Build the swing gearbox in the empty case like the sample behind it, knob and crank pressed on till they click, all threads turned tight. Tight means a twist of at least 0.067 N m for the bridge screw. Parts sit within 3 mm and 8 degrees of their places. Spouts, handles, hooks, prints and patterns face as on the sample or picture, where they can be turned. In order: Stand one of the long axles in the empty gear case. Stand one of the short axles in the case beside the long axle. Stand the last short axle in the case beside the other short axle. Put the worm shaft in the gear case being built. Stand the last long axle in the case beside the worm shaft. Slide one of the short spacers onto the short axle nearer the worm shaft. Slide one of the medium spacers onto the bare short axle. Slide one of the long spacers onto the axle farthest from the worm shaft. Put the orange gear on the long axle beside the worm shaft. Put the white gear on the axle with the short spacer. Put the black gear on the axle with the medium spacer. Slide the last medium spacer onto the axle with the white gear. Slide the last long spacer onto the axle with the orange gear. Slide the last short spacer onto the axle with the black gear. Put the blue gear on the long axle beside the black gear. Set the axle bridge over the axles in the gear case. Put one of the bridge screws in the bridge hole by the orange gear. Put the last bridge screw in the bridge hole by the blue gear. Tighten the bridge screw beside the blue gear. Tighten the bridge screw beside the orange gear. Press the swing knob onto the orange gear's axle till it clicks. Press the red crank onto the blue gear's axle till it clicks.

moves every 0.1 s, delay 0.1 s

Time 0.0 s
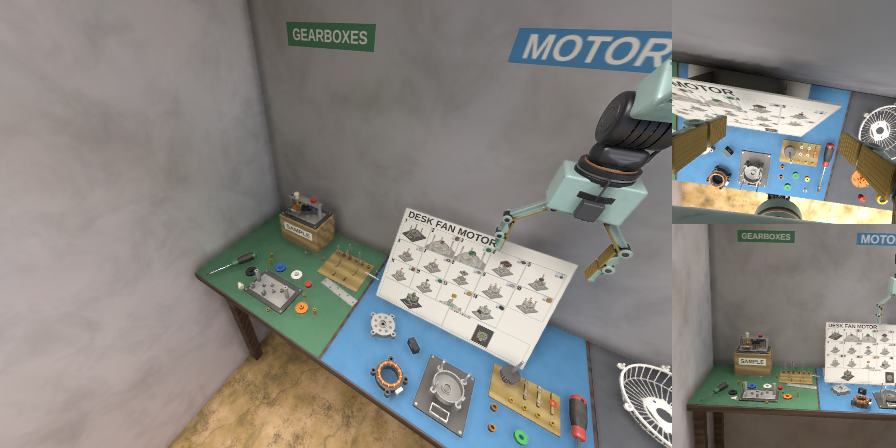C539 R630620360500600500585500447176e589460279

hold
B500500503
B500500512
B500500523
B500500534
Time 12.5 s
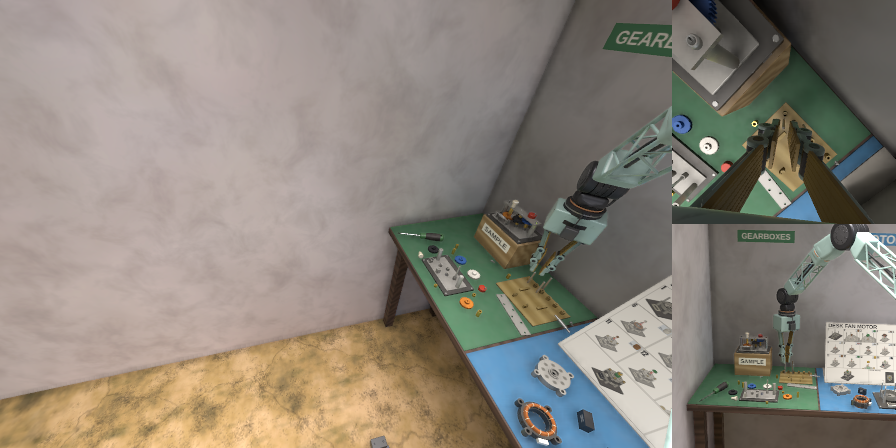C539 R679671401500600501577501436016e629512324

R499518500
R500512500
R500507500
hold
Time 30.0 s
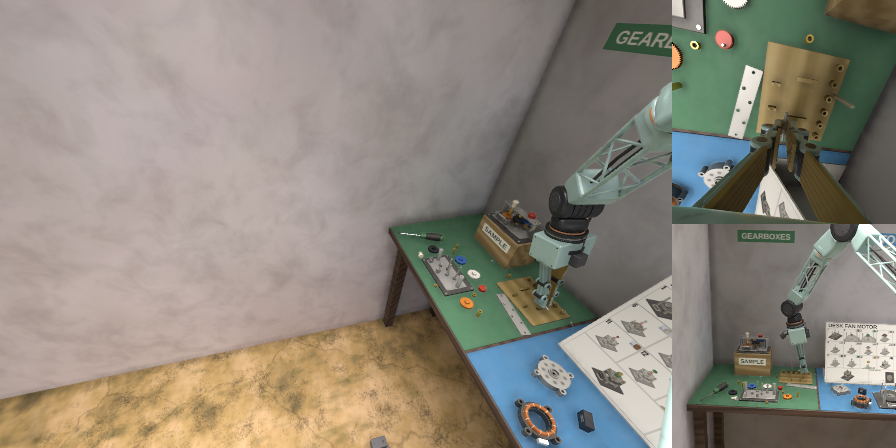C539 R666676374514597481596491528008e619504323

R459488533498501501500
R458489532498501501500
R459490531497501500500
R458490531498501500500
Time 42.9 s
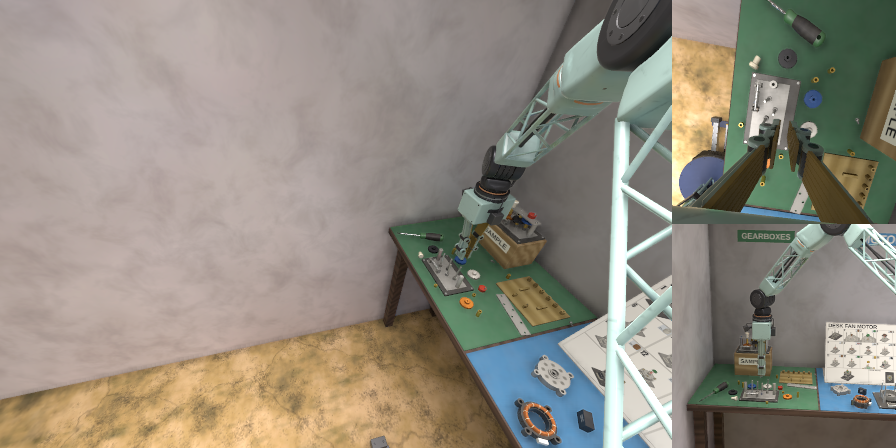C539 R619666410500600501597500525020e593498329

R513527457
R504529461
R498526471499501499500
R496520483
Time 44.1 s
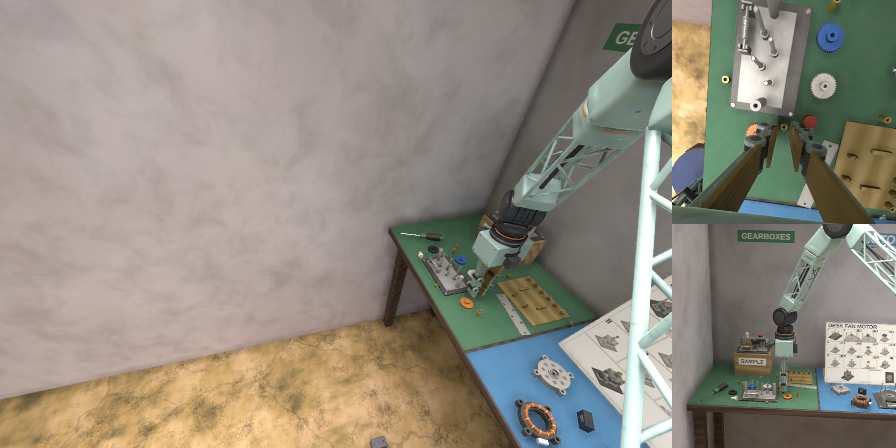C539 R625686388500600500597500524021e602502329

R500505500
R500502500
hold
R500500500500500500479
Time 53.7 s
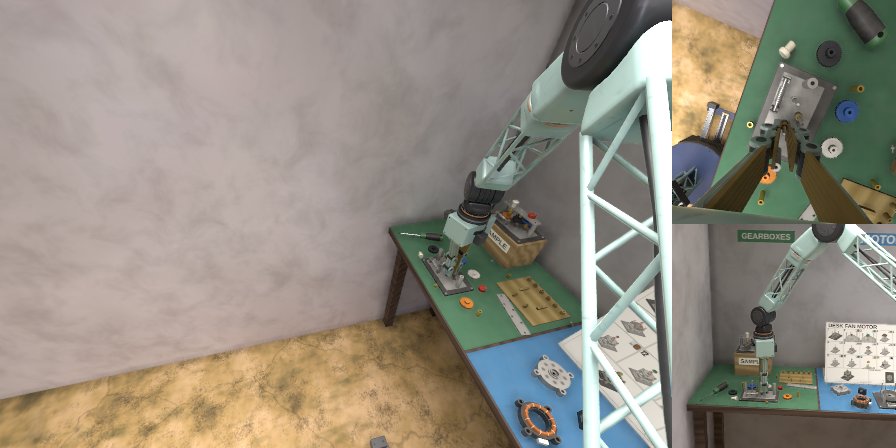C539 R607681407500600500589500545010e588505336

hold
hold
R500500500
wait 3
R500500500500500500510
R500500500500500500506
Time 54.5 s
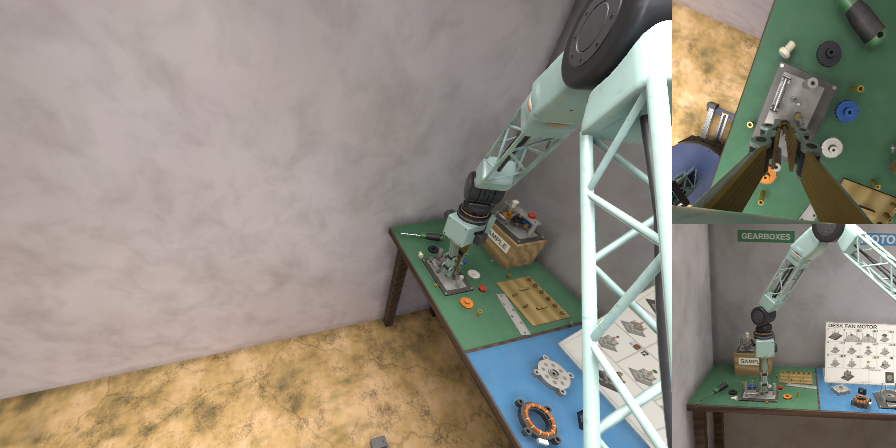C539 R607681407500600500589500545010e588504336

hold
hold
R500494500
R500481500
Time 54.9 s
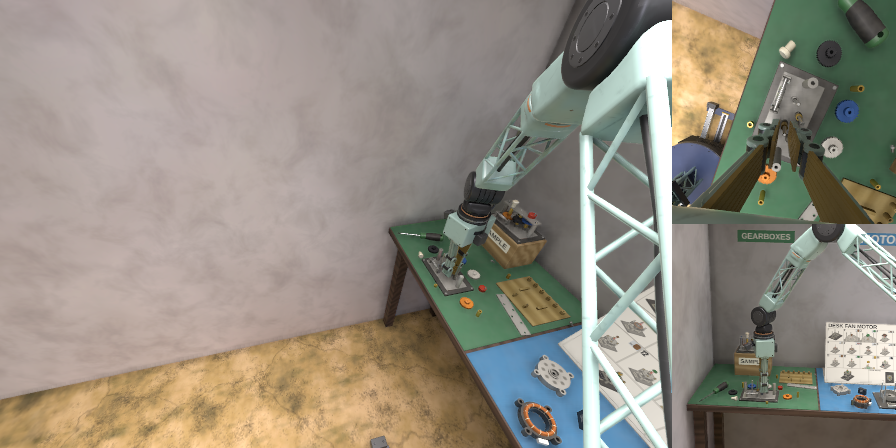C539 R607681407500600500589500545016e588504336

R500468501500499500505
R499462502500497500500
R503468510500496501500
R512485526499495501500
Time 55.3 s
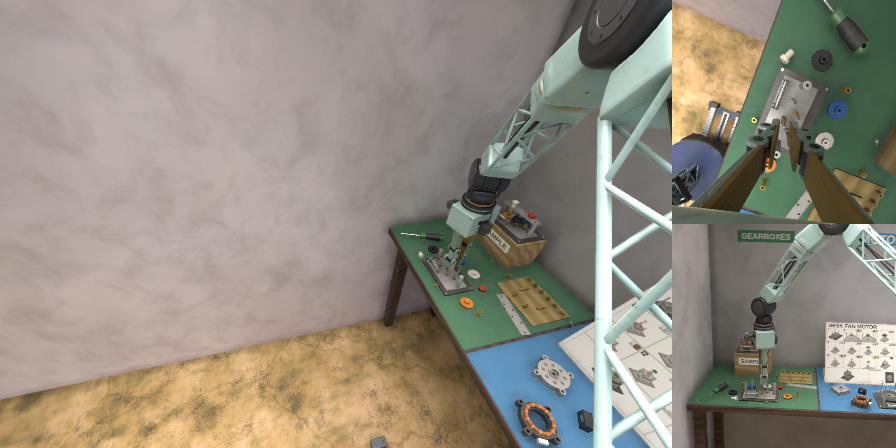C539 R607669407501600501588499547017e587497330

R521503541499494500500
R524514546499494500500
R524518545501494500500
R525523544502494500500
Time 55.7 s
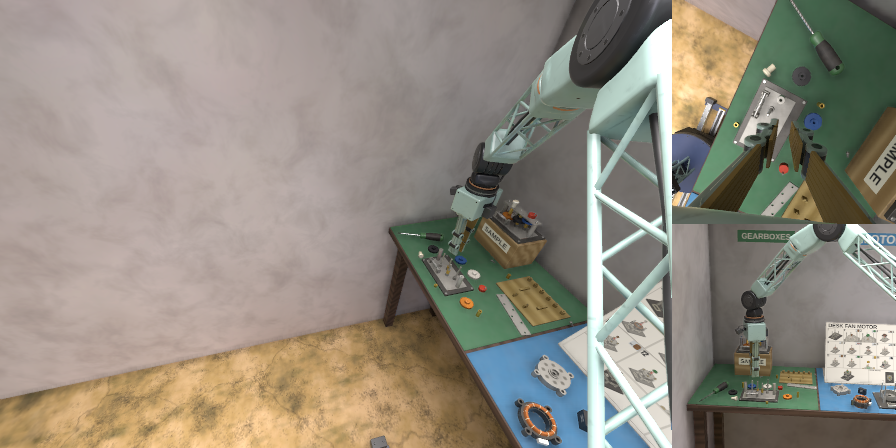C539 R615667422500600499584501554021e591506337

R521525538502494499500
R514526526502496499500
R507521513502498499500
R504512505
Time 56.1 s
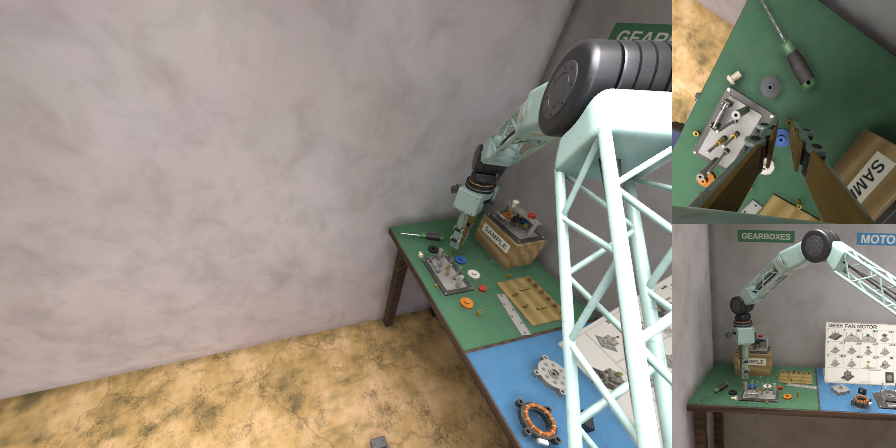C539 R623676438499600498579502561021e596524347

hold
hold
hold
R500507500
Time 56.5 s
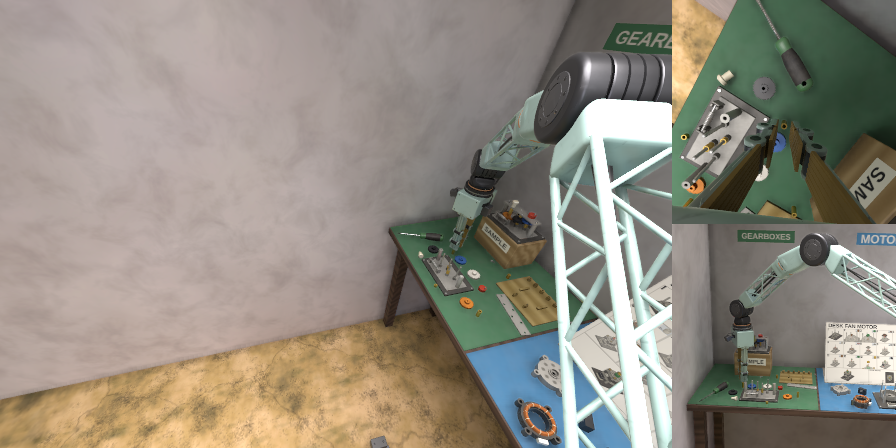C539 R624679439500600499579501561021e597526348

R499514500501500500500
R499516500
R500511500
R500506500
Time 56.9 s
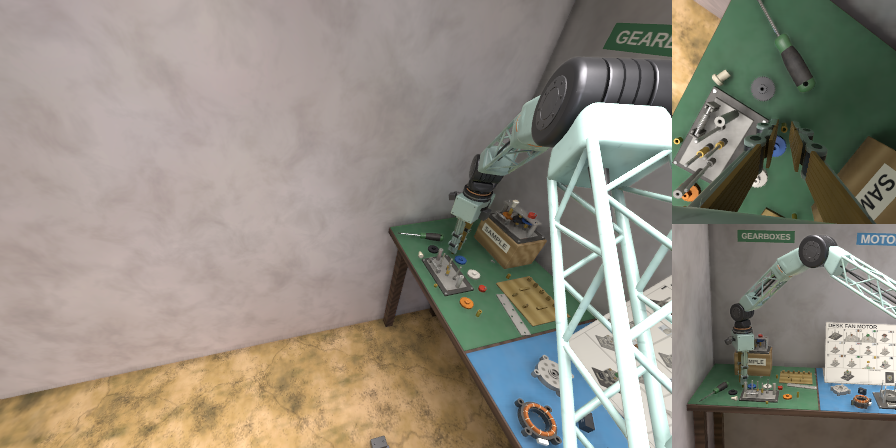C539 R624684439500600500579500561021e597528349

hold
hold
R500499500500500500479
hold
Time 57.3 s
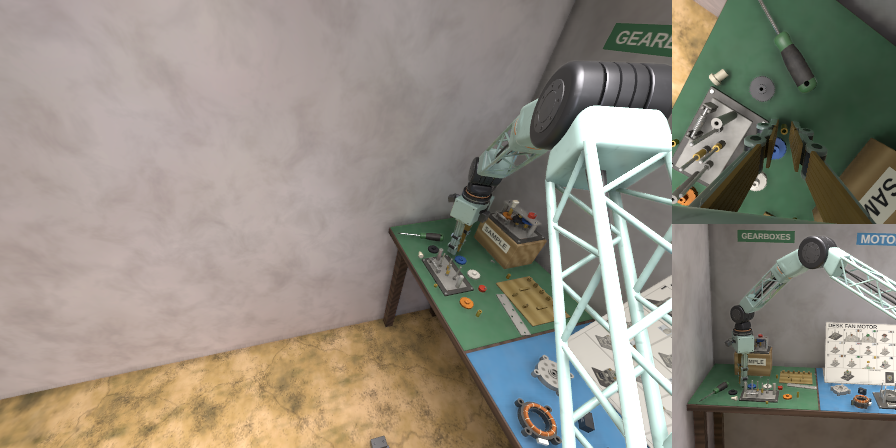C539 R624685439500600500579500561021e597529349

hold
hold
hold
hold
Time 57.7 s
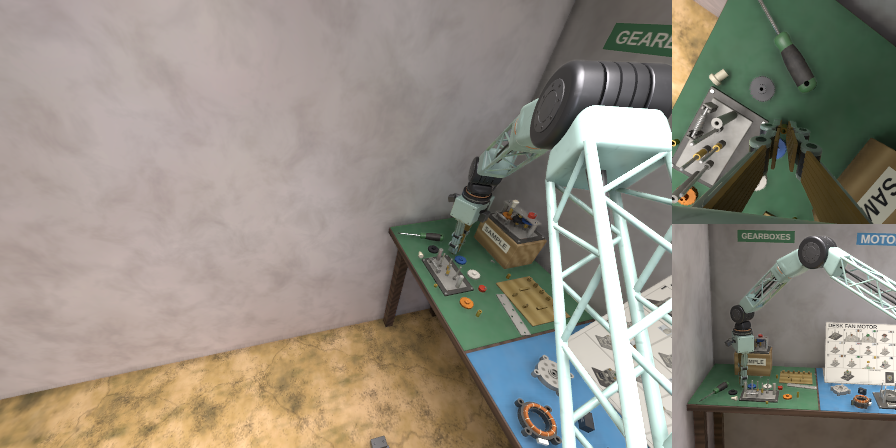C539 R624685439500600500579500561010e597529349

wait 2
R499487495
R496473488
R492463476
R488465467499499500500
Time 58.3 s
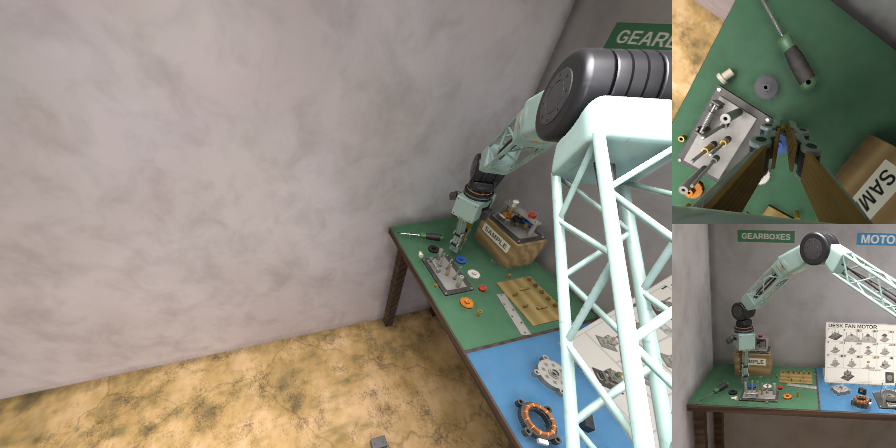C539 R623680437500600501579499561010e596523346

R486466462
R485468459
R485472457
R485477458
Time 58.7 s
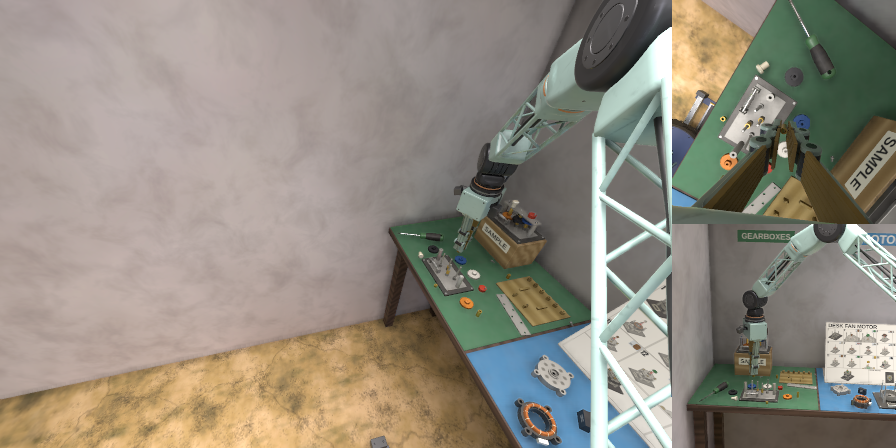C539 R618665421501600503578498562010e592502333

R488488465
R491499474497499501500
R495503487
hold
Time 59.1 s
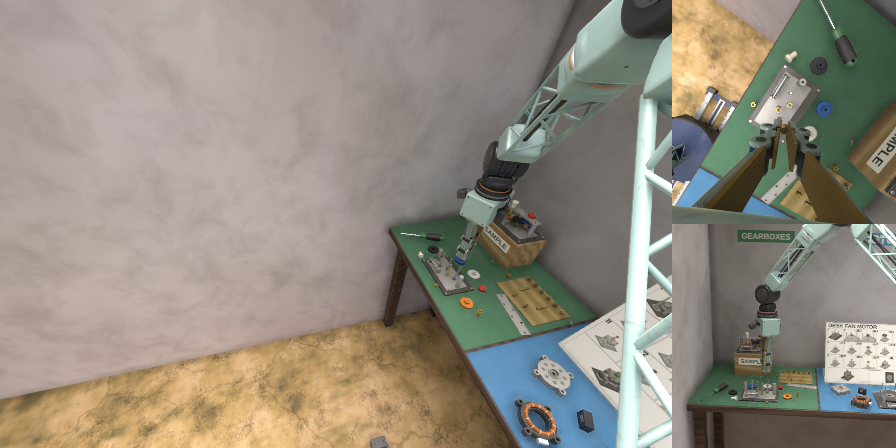C539 R612659405501600502578498562010e588491323

hold
hold
R502509498
R503517496
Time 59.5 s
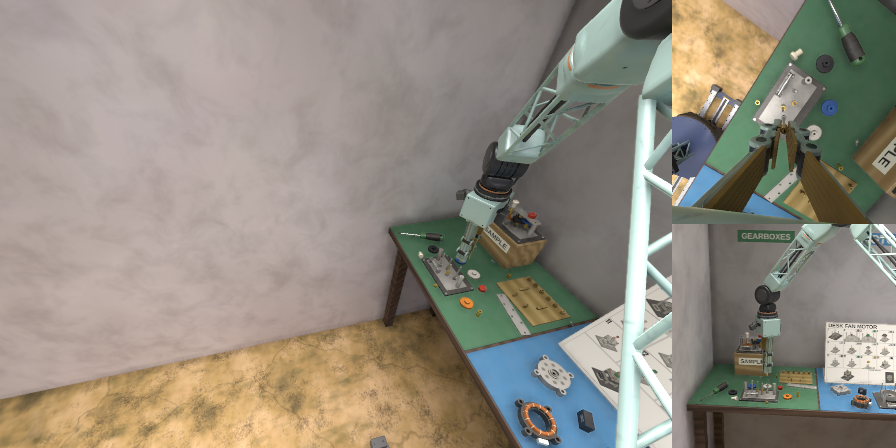C539 R612659404500600500578500563010e588491324

R503517498
R501510499
R500505500
R500503500
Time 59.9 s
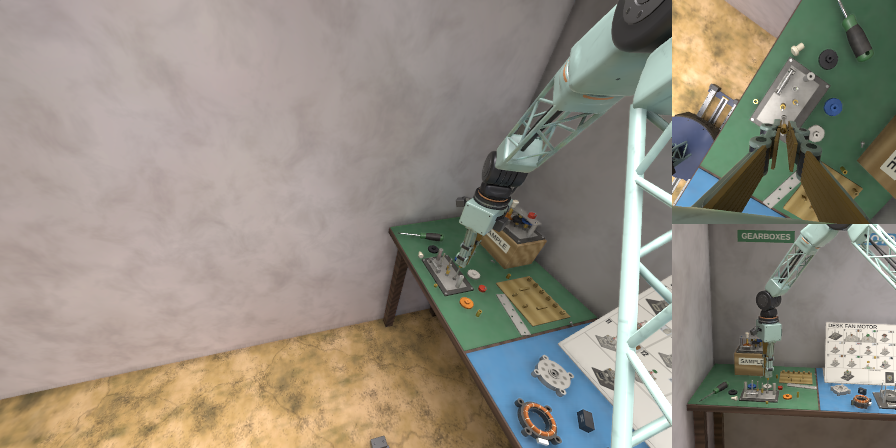C539 R613665403500600500578500563010e590494326

hold
hold
R499509500
R499519500
